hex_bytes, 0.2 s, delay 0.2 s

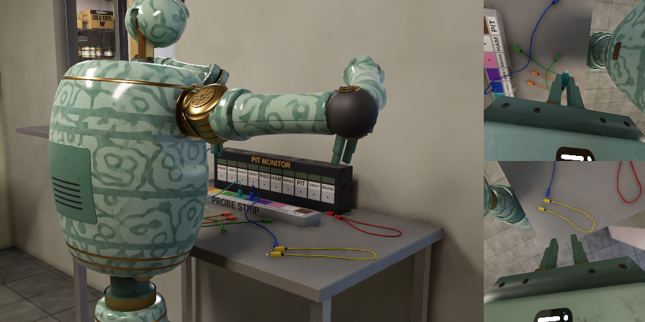R 240 225 1289, -17 96 24, 83 1 56, 25. L -73 246 1568, 4 98 -22, -82 -9 -56, 11. Base. Camera 1311, 0 18 98, 100 0 0

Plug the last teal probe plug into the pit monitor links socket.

800800800800800800C4A5F67297898AD7E0652FFF800800800
